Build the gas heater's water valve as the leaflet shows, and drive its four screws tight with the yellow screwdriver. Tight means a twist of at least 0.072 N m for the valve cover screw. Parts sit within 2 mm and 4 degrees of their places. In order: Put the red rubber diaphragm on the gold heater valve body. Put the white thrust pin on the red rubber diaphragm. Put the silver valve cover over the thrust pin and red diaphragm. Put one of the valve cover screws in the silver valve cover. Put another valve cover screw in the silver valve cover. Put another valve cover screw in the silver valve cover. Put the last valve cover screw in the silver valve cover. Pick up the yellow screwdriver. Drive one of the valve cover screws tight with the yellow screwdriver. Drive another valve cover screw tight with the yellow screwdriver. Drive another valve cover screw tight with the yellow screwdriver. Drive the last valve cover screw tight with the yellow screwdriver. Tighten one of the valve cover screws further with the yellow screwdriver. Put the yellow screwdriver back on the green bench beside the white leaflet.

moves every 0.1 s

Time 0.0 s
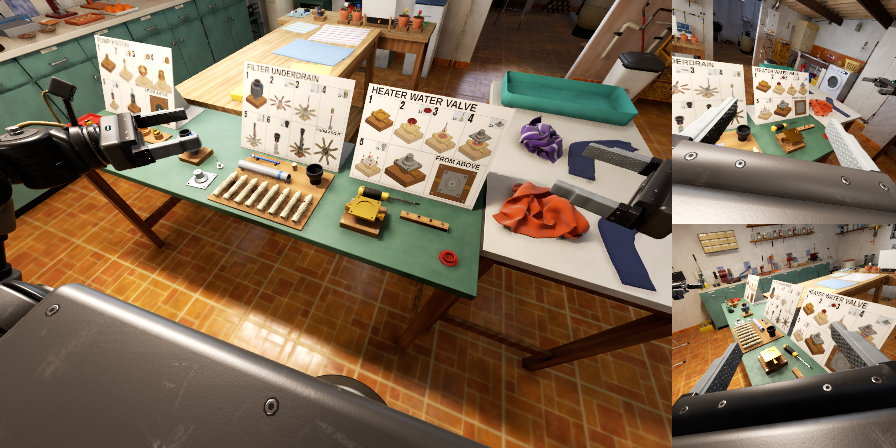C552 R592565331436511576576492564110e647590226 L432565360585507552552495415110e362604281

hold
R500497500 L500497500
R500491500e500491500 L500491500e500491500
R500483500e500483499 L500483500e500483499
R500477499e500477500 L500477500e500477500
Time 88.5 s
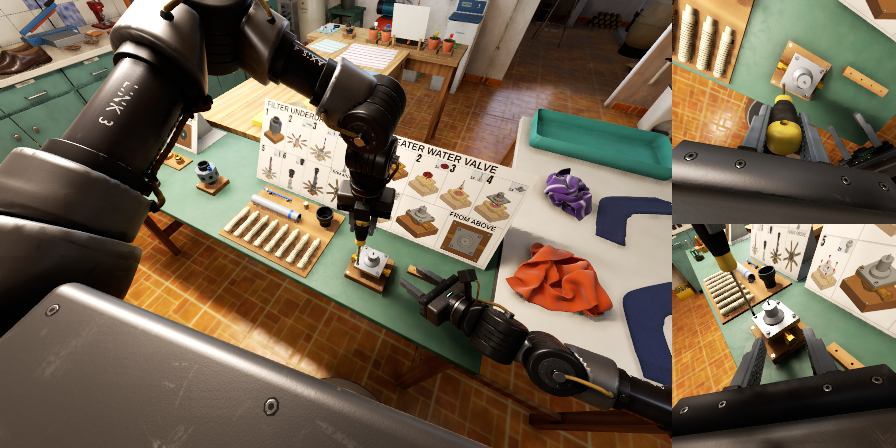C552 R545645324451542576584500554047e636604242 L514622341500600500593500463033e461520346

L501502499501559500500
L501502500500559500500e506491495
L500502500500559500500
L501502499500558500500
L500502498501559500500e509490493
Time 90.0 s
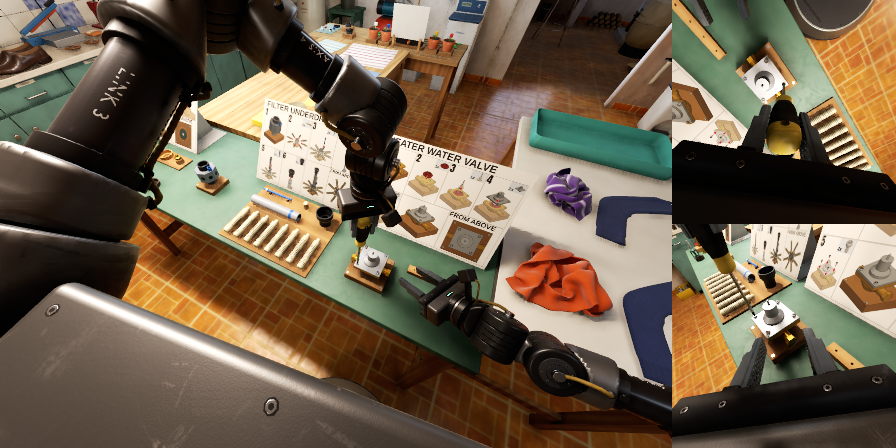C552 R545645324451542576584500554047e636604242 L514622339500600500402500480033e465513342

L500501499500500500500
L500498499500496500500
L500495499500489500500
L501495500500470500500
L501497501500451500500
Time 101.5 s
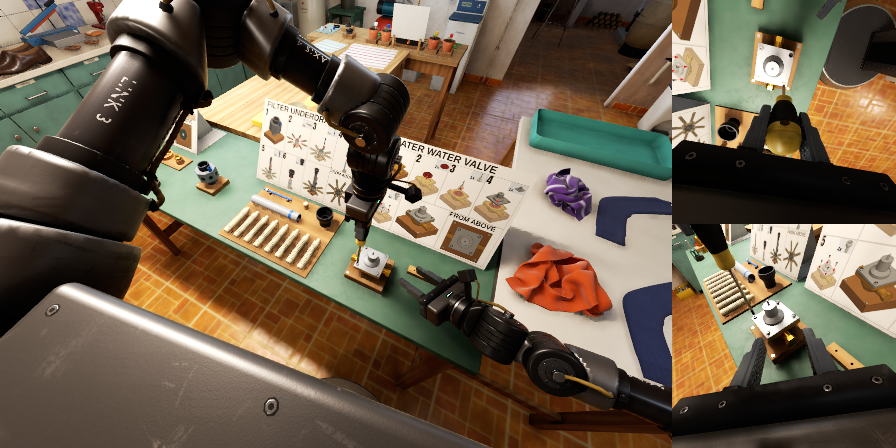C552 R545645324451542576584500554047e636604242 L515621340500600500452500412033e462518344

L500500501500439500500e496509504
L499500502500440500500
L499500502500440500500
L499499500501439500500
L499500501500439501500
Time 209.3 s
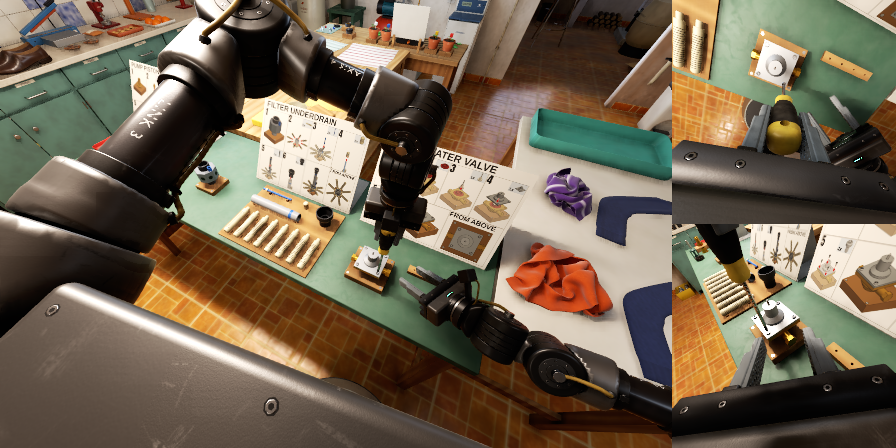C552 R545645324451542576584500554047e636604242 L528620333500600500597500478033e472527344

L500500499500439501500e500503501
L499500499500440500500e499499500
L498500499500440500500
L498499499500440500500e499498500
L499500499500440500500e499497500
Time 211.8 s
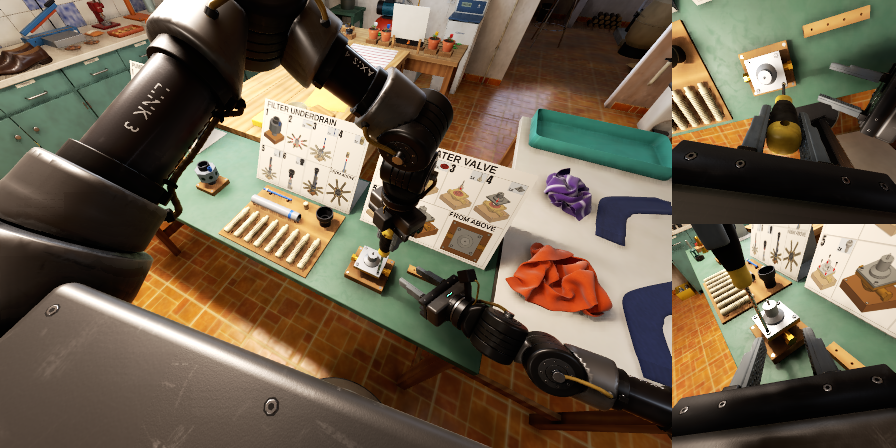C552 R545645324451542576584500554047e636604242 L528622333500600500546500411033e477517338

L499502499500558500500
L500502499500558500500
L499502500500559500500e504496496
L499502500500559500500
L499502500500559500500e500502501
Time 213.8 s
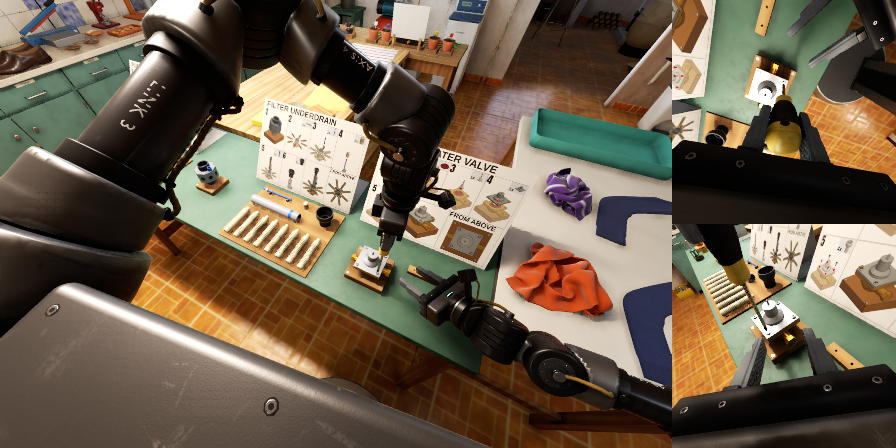C552 R545645324451542576584500554047e636604242 L528620333500600500478500403033e476516338

L500500501500440500500
L499500501500440500500
L499500502500440500500e495510506
L499500501500439500500
L499500500500440500500
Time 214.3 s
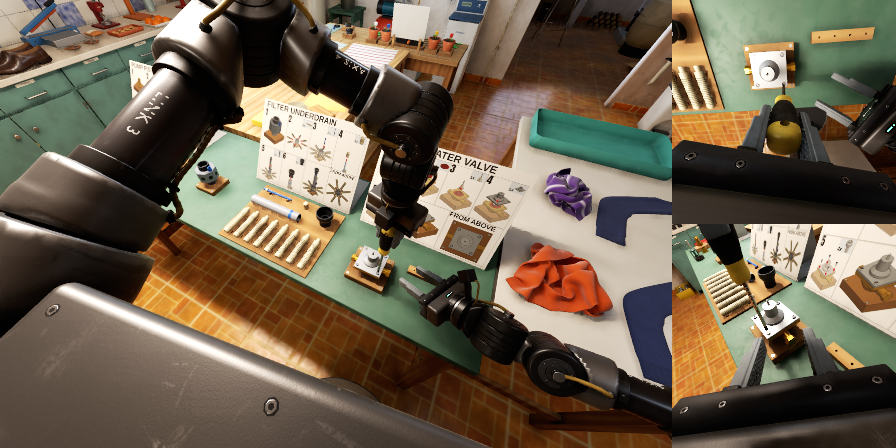C552 R545645324451542576584500554047e636604242 L528620333500600500570500429033e473523342

L498500500500439500500
L498500500500440500500e497510504
L499500500500439501500
L500500499500439501500e498508503
L499500498500440500500e499499500
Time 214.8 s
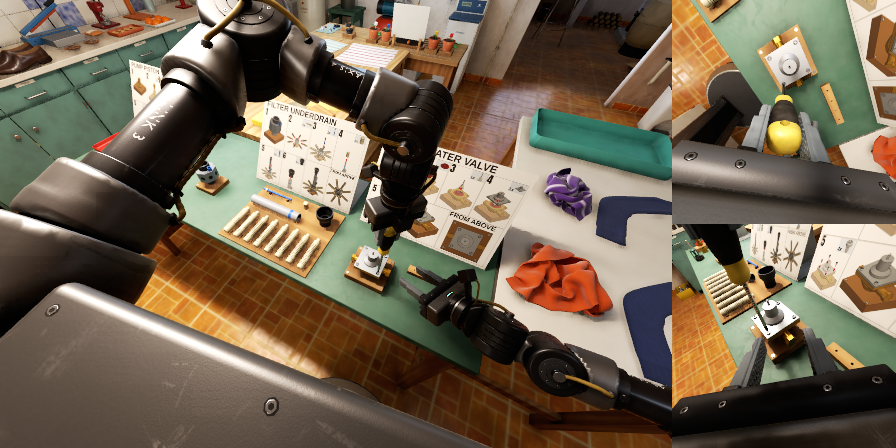C552 R545645324451542576584500554047e636604242 L527620333500600500590500543033e472528344

L498499499500440500500
L498499499500439500500e499499500
L499500500499439500500e499498500
L500500500499442500500
L500500498500453500500
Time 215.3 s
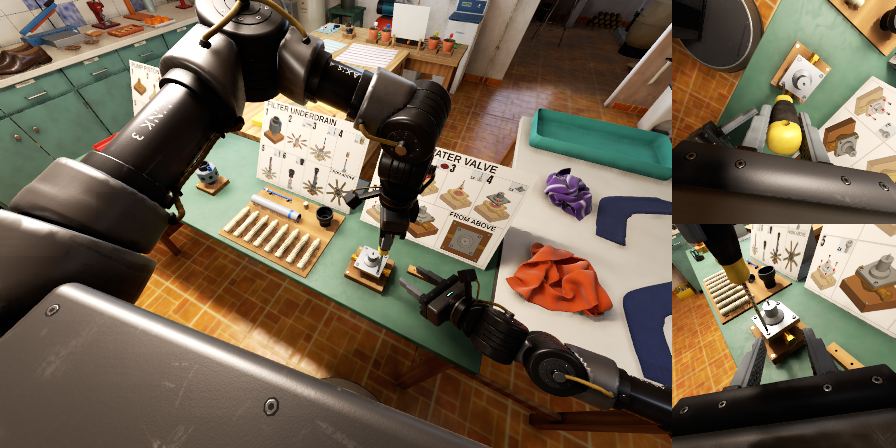C552 R545645324451542576584500554047e636604242 L527620333500600499513500599033e471529345

L499502499500468500500
L499504500
L500505500500502500500
L500504500500526500500
L500502500501547500500
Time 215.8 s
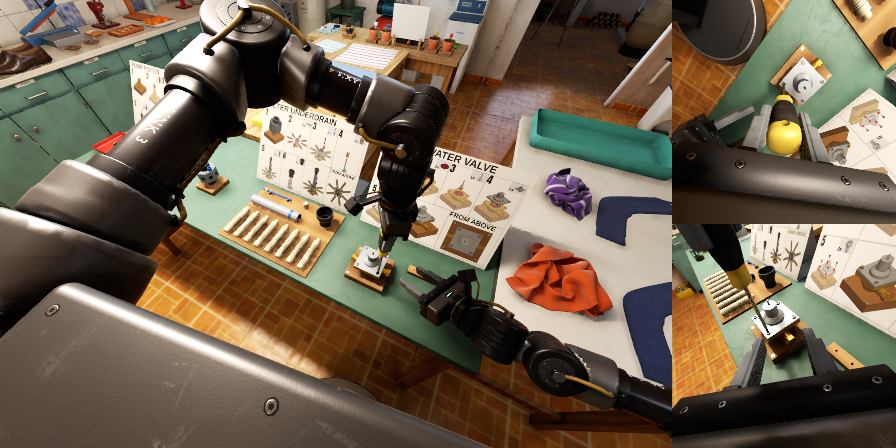C552 R545645324451542576584500554047e636604242 L527622333500600500510500599033e471531346

L500502500501557500500
L500502502500558500500
L500502501500559500500
L501502501500559500500e505489495
L501502501500559500500
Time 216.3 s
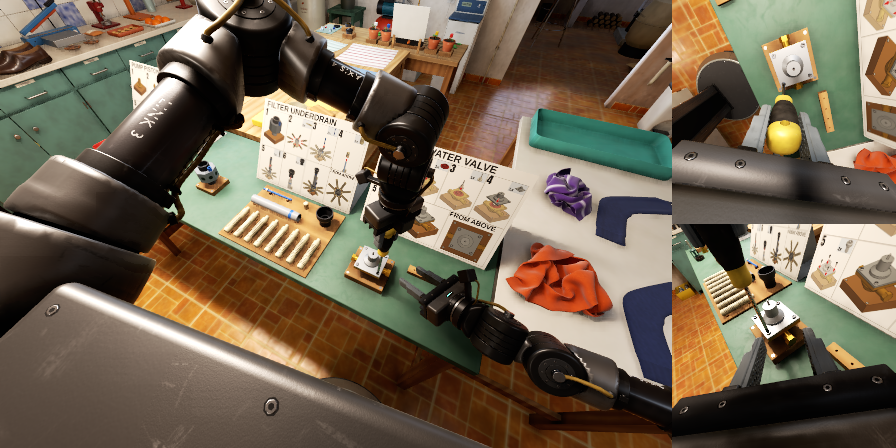C552 R545645324451542576584500554047e636604242 L527622334500600499592500540033e472526344

L501502499501558500500
L501502499501559500500
L501502500500559500500e507489493
L500502500500558500500
L501502500500559500500
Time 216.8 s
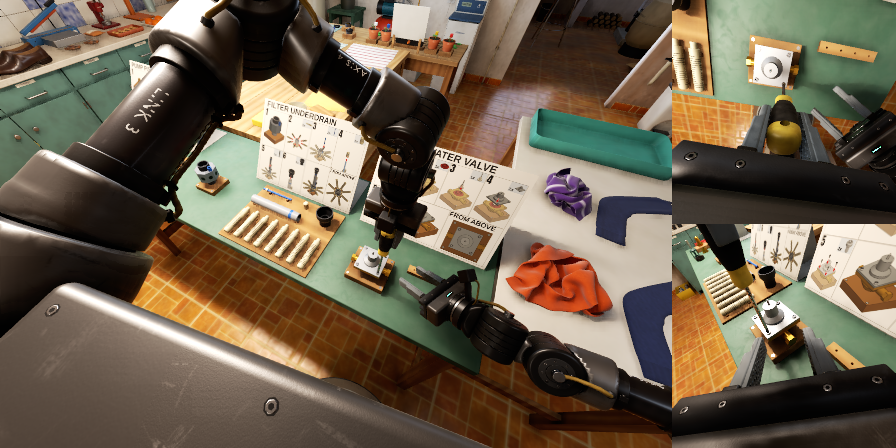C552 R545645324451542576584500554047e636604242 L528622333501600500579499438033e475520341

L502502500500559501500e509488491
L500502498501558500500
L500502498501558500500
L500502500500559500500
L499502500500558500500e507489491
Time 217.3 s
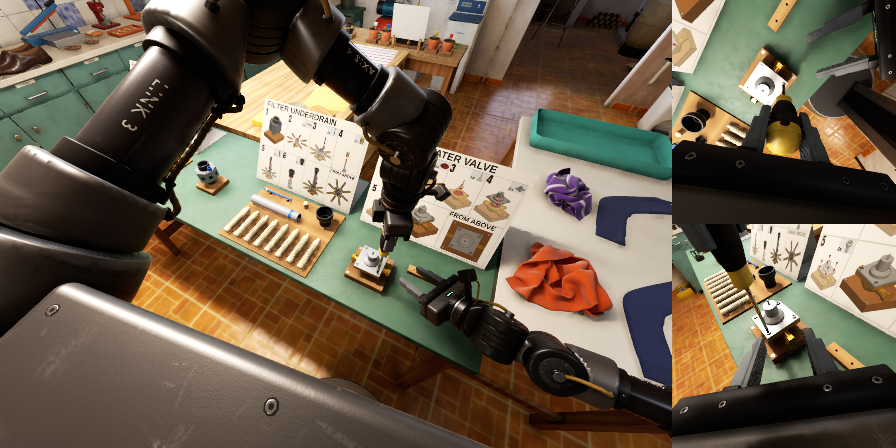C552 R545645324451542576584500554047e636604242 L528622333500600499484499401033e478514337

L499502498501559500500e504494495
L499502499501559500500
L499501501500559500500e502499499
L499502501500558500500e499503502
L499502499501553500500e500503501
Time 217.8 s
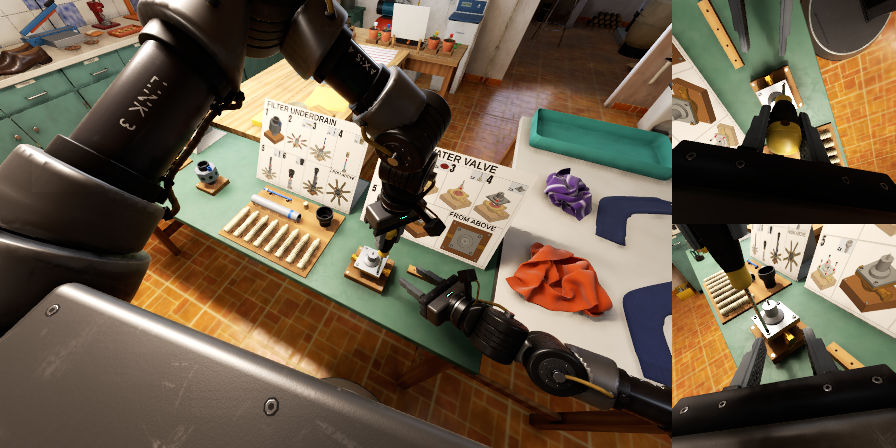C552 R545645324451542576584500554047e636604242 L528622332500600499406500467033e479512335

L499502499501534500500
hold
L500501501500502500500
hold
hold
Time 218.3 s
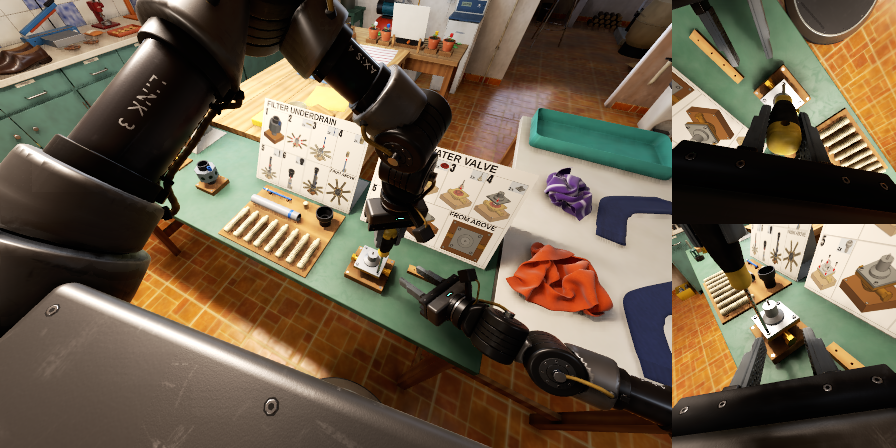C552 R545645324451542576584500554047e636604242 L528622332500600500401500487033e479512335

L500498501500496500500
L500494501500488500500
L500494500501469500500
L501497500500451500500
L501500500500441500500
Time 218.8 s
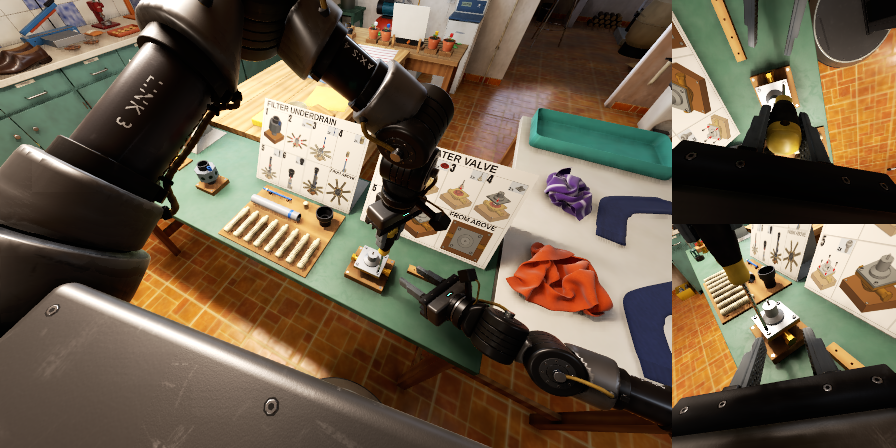C552 R545644324451542576584500554047e636604242 L528620332500600500415500447033e477513337

L500500501500440500500
L500500501500439500500e496510507
L501500501500440500500
L500500501500440500500
L499500501500440500500
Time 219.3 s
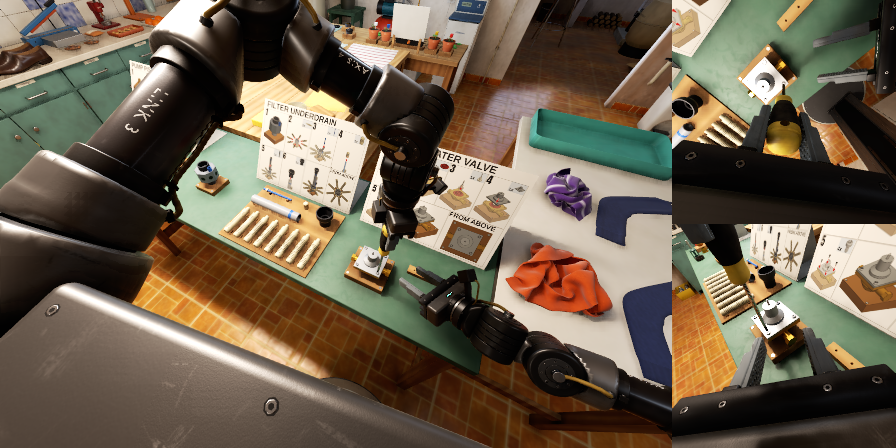C552 R545645324451542576584500554047e635604242 L528620333500600500522500402033e474520341

L499500501500439500500
L499500501500440500500e497510504
L499500501500440500500
L499500500500439500500
L498499499500439500500
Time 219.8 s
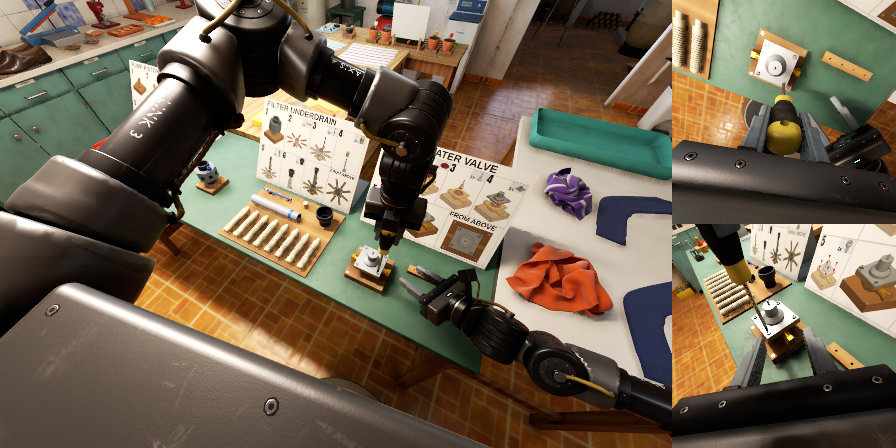C552 R545644324451542576584500554047e636604242 L528620333501600500597499478033e472526344

L498499499500440500500e499506502
L498500501499440500500e501498499
L499500500499440500500
L499499498500440500500e500499500
L500500498500440501500e502498499
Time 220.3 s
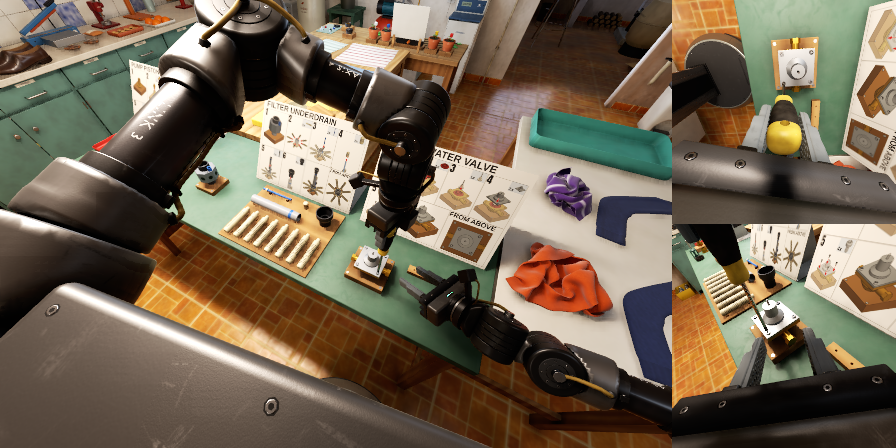C552 R545645324451542576584500554047e636604242 L527620333500600500571500570033e471528345

L499500498500439500500e501501500
L500500498500442500500e501498499
L500500500499453500500
L500501501499468500500
L499504500
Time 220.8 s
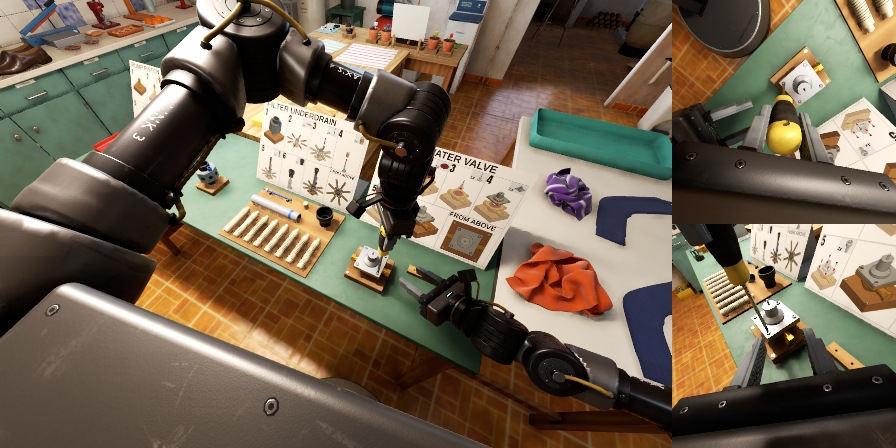C552 R545645324451542576584500554047e636604242 L527621333500600499488501599033e471529345

L500506500500503500500e503501499
L500504500500527500500e504495497
L500502500501547500500e504491496
L499502500501556499500
L501502501500559500500
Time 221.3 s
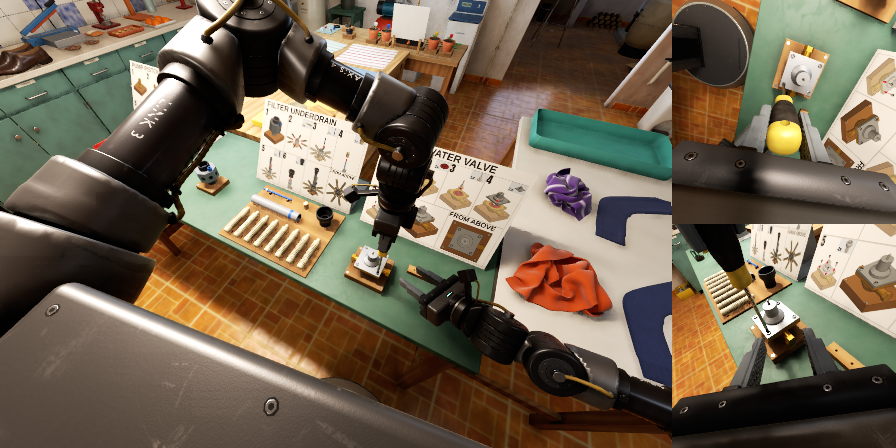C552 R545645324451542576584500554047e636604242 L527622333501600500549500587033e472526344

L501502501500559500500
L501502501500559500500
L501502500500559500500
L501502500500559500500
L501502500500559500500
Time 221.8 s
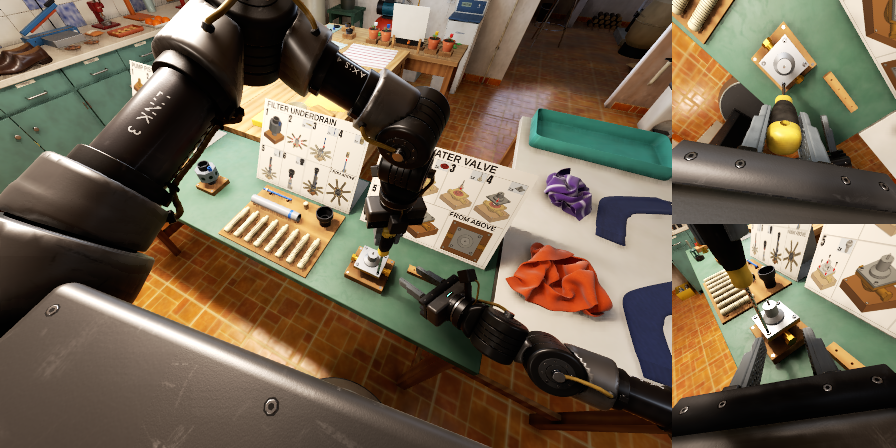C552 R545645324451542576584500554047e636604242 L528622334500600500600500498033e474522342

L501502500500559500500e507487492
L501502500500559500500
L501502500500558500500
L500502498501558500500
L500502498501559500500
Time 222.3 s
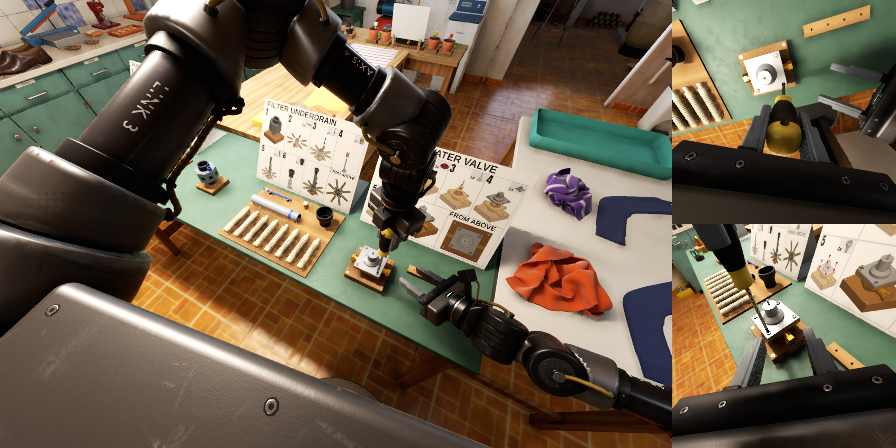C552 R545645324451542576584500554047e636604242 L528622333500600500546500411033e477516338

L500502499500559500500e508489491
L499502500500558500500e505493494
L499502498501559500500e503498497
L499502499501559500500
L499502500500558500500e501501500
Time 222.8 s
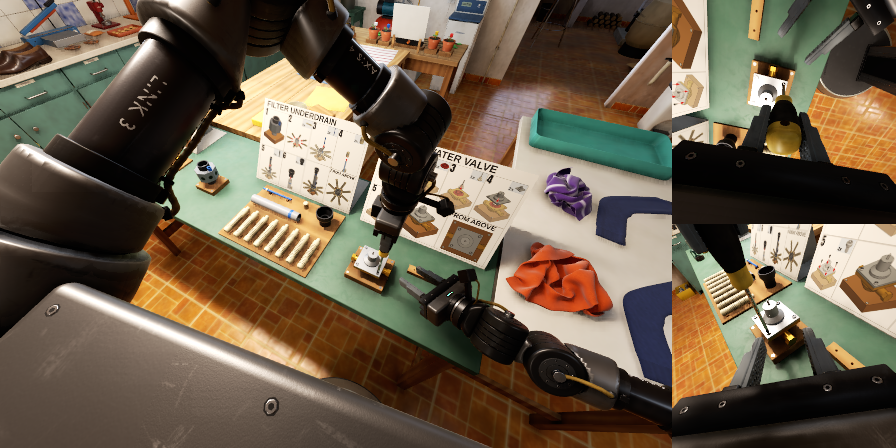C552 R545645324451542576584500554047e636604242 L528622332501600500453500412033e479512335

L499502500500559500500e500501501
L498502499501559500500e502500499
L499502499501555500500e499503502
L499502501500534500500
L499502501500514500500
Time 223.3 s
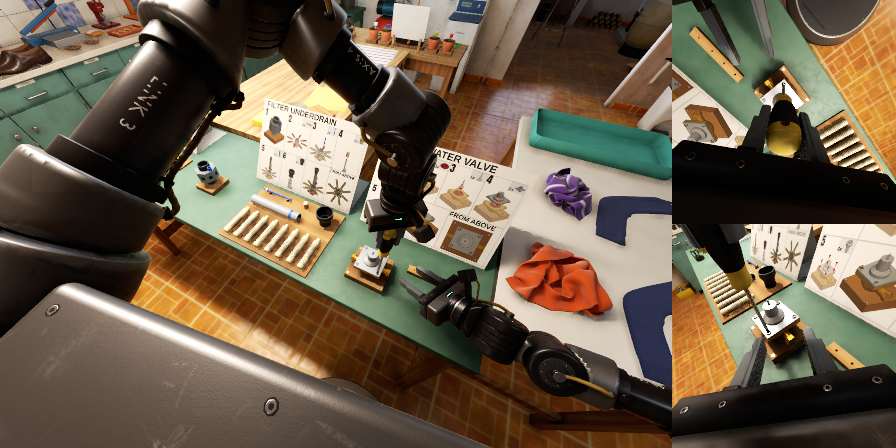C552 R545645324451542576584500554047e636604242 L528622332500600499401500486033e478513336

L500501501500503500500
hold
hold
L500498500501496500500
L500494501500489500500
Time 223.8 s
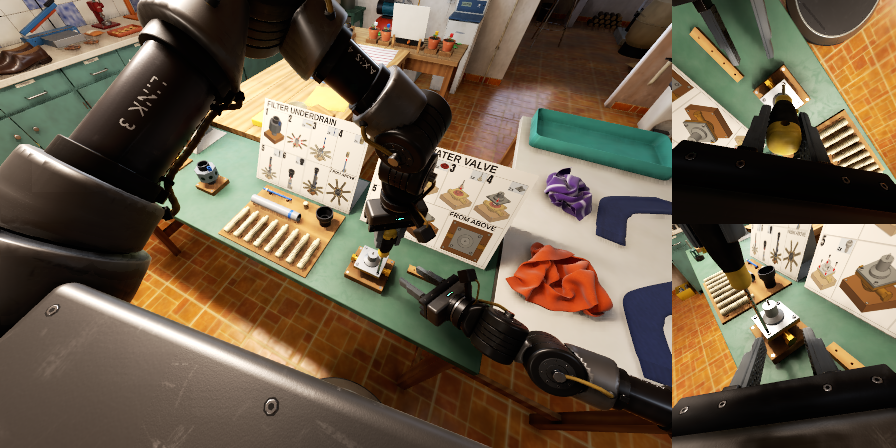C552 R545645324451542576584500554047e636604242 L528621332500600500401500483033e478512335

L500494501500470500500
L501497500500451500500
L501500500500442500500
L501500501500439500500
L500500501500440500500
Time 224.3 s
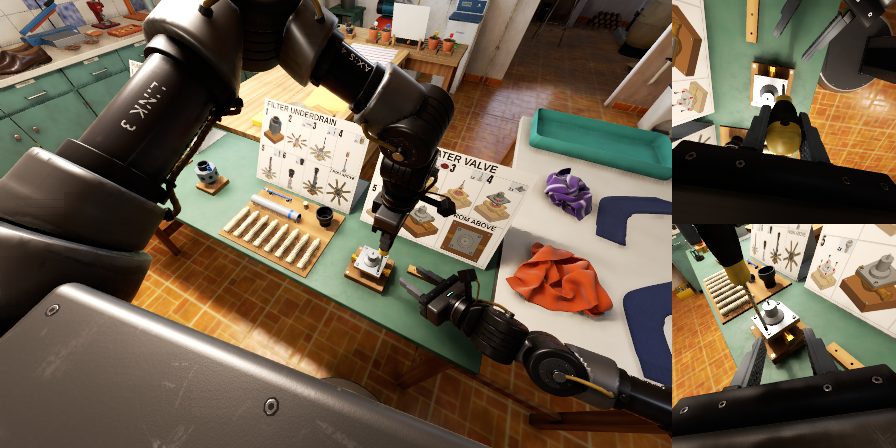C552 R545645324451542576584500554047e636604242 L528620332500600500456500410033e476517339

L500500501500440500500e496511506
L499500501500439500500
L499500501500439500500
L499500501500439500500
L499500501500440500500e498510504
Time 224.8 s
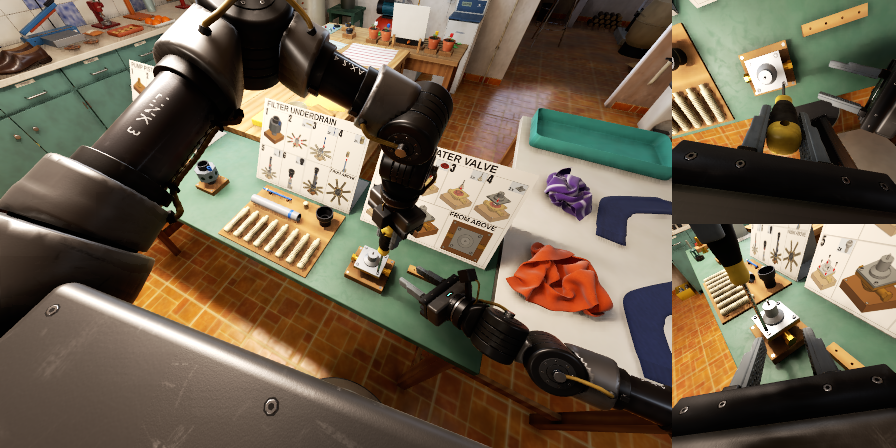C552 R545645324451542576584500554047e636604242 L528620333501600500553500415033e473524343

L499500501500440500500
L499500499500440500500
L500500499500440501500
L499500501499440501500e500503501
L499499500500439500500e499497500
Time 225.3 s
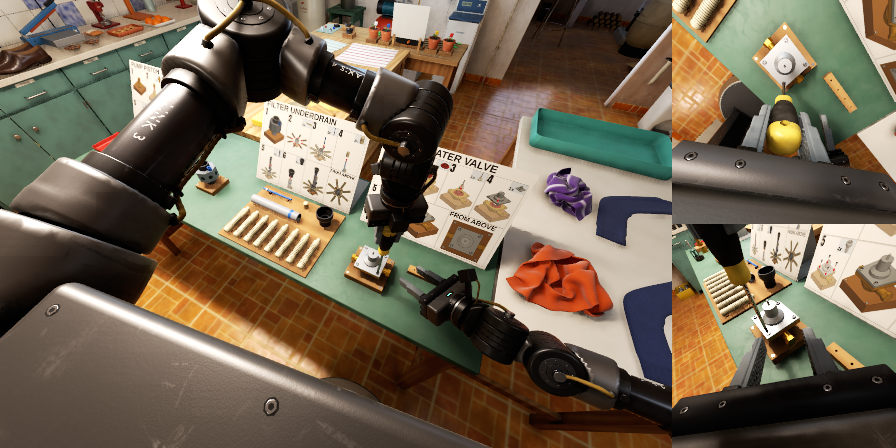C552 R545645324451542576584500554047e636604242 L527620333500600500598500522033e472529344

L499499500500439500500e497498501
L498500498500440500500e499498500
L498500498500440500500
L499499498500440500500
L499500500499441500500
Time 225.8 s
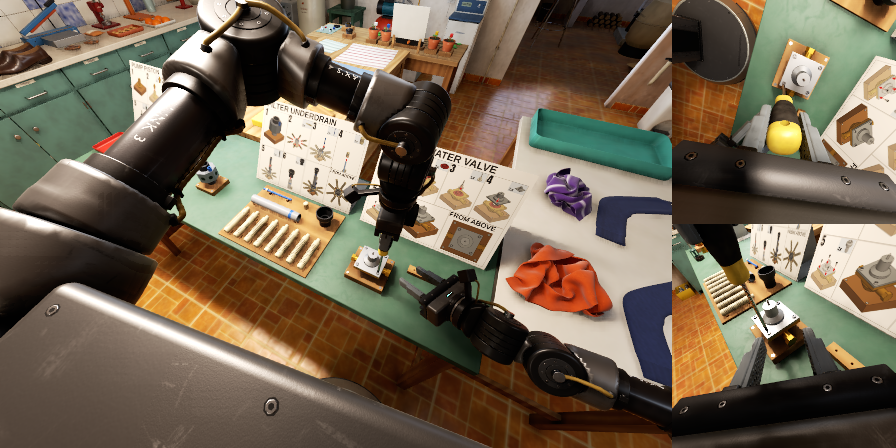C552 R545645324451542576584500554047e636604242 L527620333500600500524500597033e471530345

L499501500499453500500
L500502499500468500500
L500504499
L500505499500503500500
L500504500500526500500
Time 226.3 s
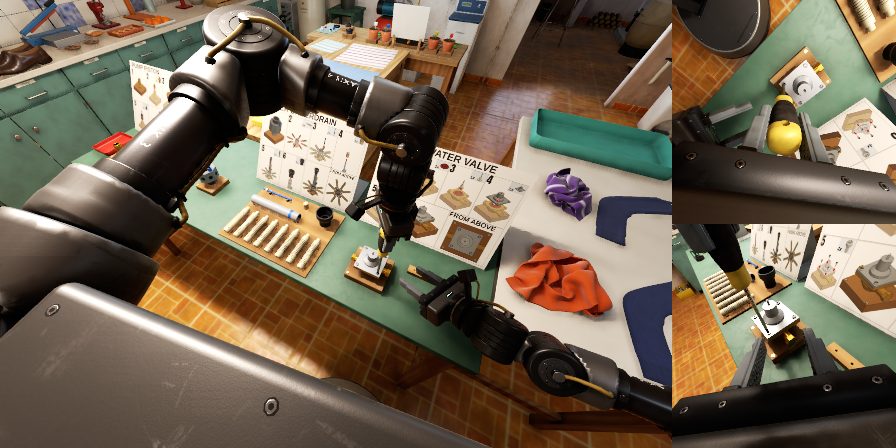C552 R545645324451542576584500554047e636604242 L527622333500600500493500600033e470534346

L500502501500547500500
L501502501500557500500e502489497
L501502501500559500500
L501502501500559500500
L501502501500559500500
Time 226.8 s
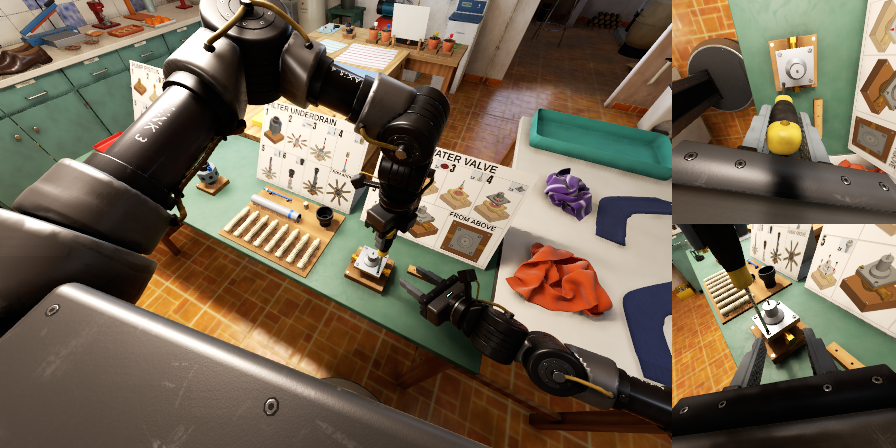C552 R545645324451542576584500554047e636604242 L527622334500600500582500557033e472530345

L501502500500559500500e504488495
L501502500500560500500
L501502500500560500500
L501502500500560500500
L501502499500559500500e505488494
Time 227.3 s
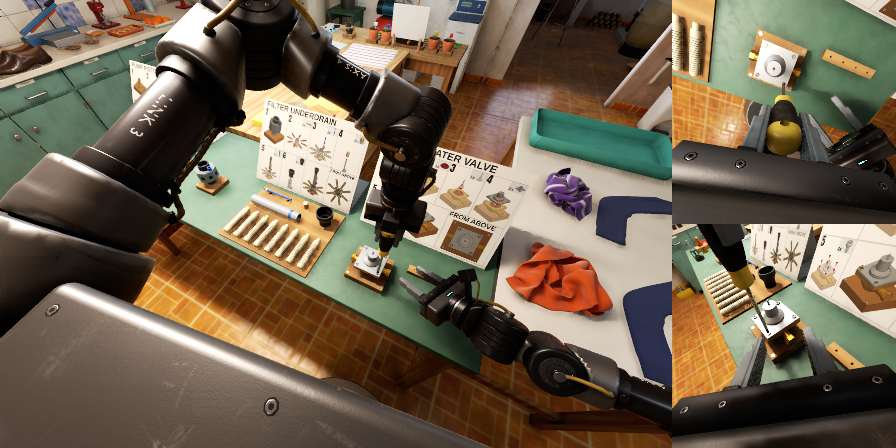C552 R545645324451542576584500554047e636604242 L528622334500600500589500454033e474524342

L501502499500559500500
L500502499500559500500
L500502499500559500500
L500502499500559500500e506487492
L499502499500556500500
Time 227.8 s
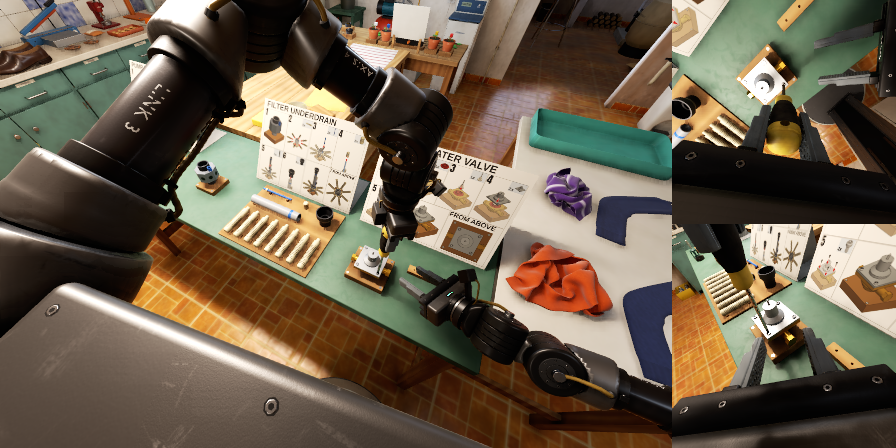C552 R545645324451542576584500554047e636604242 L528622333500600500511500401033e477517339

L499502500500535500500
L499502501500513500500
hold
hold
L499502499501506500500
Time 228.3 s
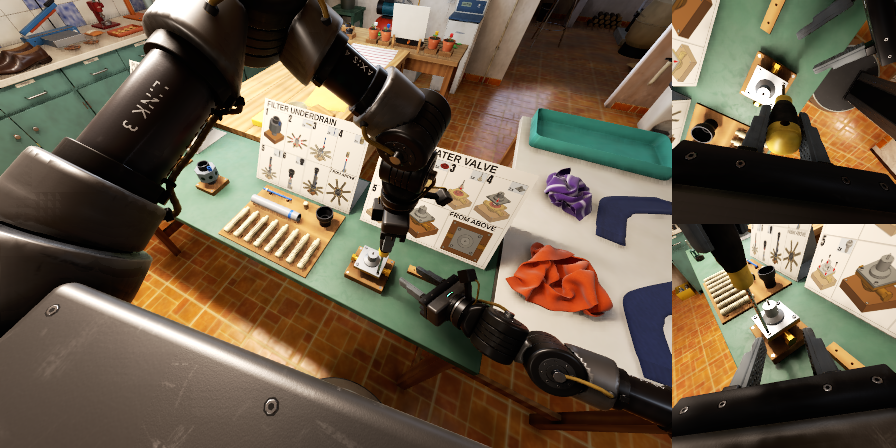C552 R545645324451542576584500554047e636604242 L528622333501600499479499402033e477515337

L499502499501512500500
L499502501500517500500
L500502500500520501500
L501502501500521501500
L499502499501521500500
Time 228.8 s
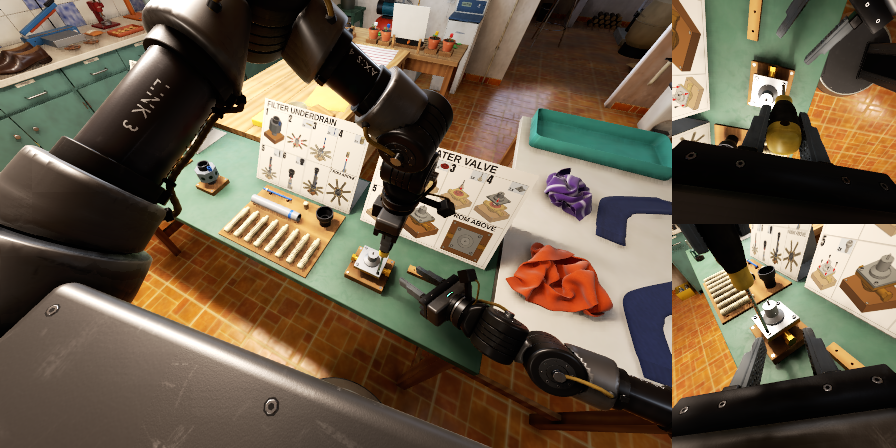C552 R545645324451542576584500554047e636604242 L528622333500600499448499415033e479514336

L499502499501522500500
L499502501500522500500
L499502501500522500500e500502501
L499502501500522500500
L499502501500522500500
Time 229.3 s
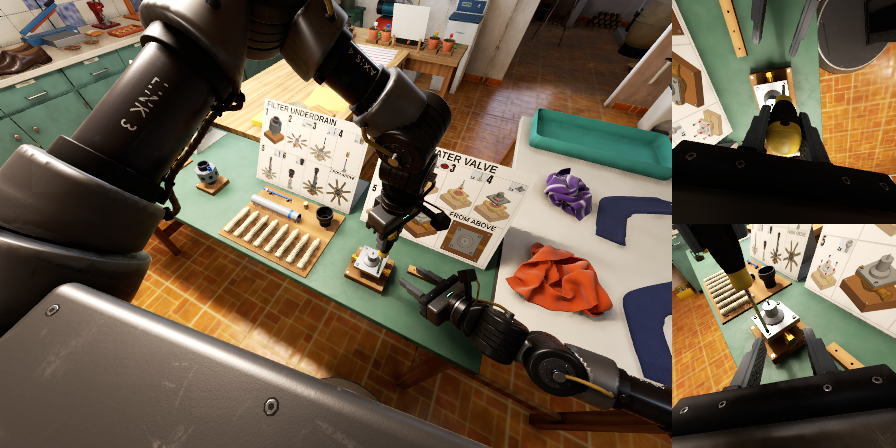C552 R545645324451542576584500554047e636604242 L528622332500600500421500438033e479513336

L499502501500521500500
L499502500501516500500
L499502500501511500500
L500500500500497500500
hold
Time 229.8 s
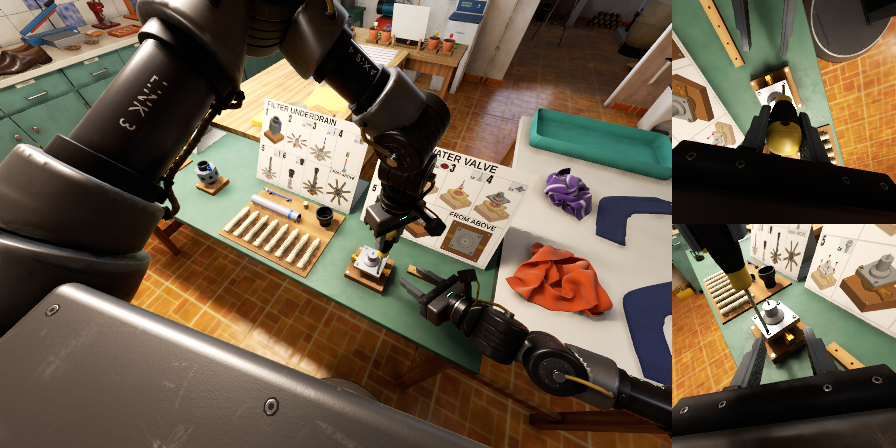C552 R545645324451542576584500554047e636604242 L528622332500600500412500453033e479512335

hold
hold
hold
L500493500500502500500
L500487501
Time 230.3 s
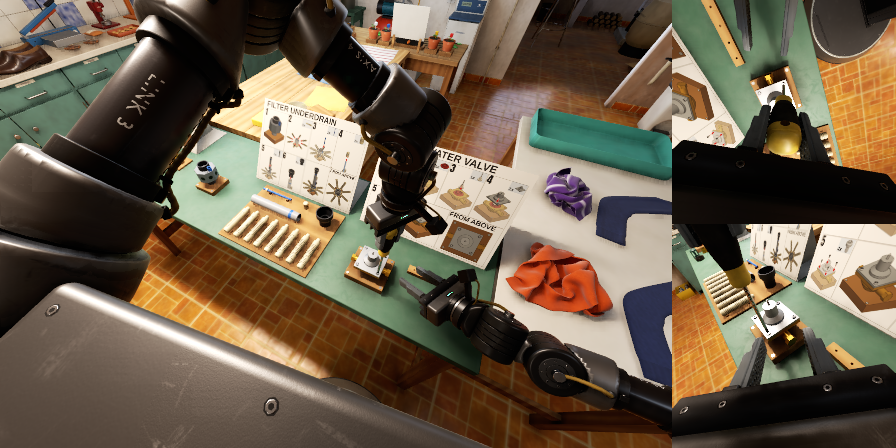C552 R545645324451542576584500554047e636604242 L528620332500600499411500455033e479512335

L498489502500491500500
L495496502501477501500
L485500509500462501500
L475501515500452500500
L471502518500447500500e469507516
